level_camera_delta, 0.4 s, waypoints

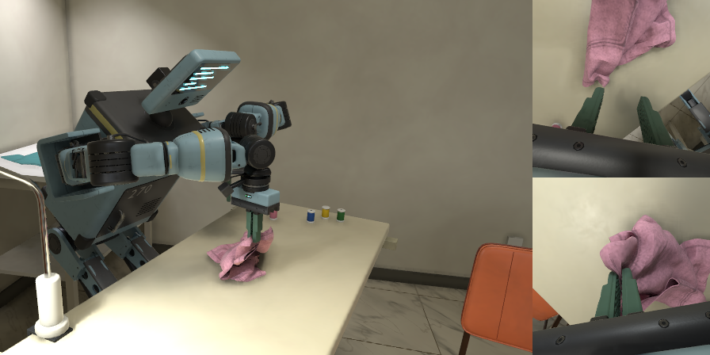R -7 419 973, 2 100 0, -79 2 62, 5. L -59 397 1198, 1 100 0, -99 1 -13, 45. Base. Camera 1303, 1 27 96, 100 -5 0

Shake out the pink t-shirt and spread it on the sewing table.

R502430508491494487495 L500500500501500500500 B500500500
